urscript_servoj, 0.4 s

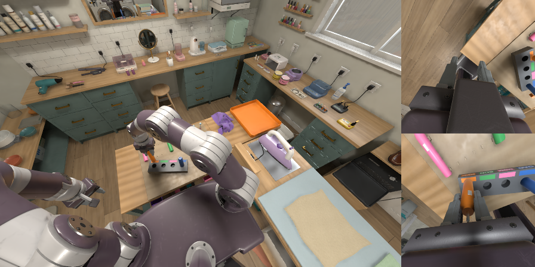R joints -33 44 28 63 4 45 -129, 466 87 165, -2 4 -100, -35 -93 -3, 26. L joints 30 6 28 125 -1 14 0, 312 337 230, 10 6 -99, 50 -86 0, 44. Torso joints 862. Base. Camera 9 -29 868, 53 -25 -81, -42 -91 0
servoj([-0.5741, 0.7665, 0.4851, 1.1051, 0.0708, 0.7784, -2.2563]) # right
rq_move(184) # right
servoj([0.5294, 0.1083, 0.4905, 2.1842, -0.0128, 0.2357, 0.0087]) # left
rq_move(136) # left
set_torso([0.862])
set_base([0.000, 0.000, 0.0000])

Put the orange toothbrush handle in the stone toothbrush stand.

servoj([-0.6500, 0.7277, 0.5260, 1.1571, 0.0129, 0.7224, -2.5167]) # right
rq_move(255) # right
servoj([0.5206, 0.1493, 0.4509, 2.1383, -0.0228, 0.3937, 0.0245]) # left
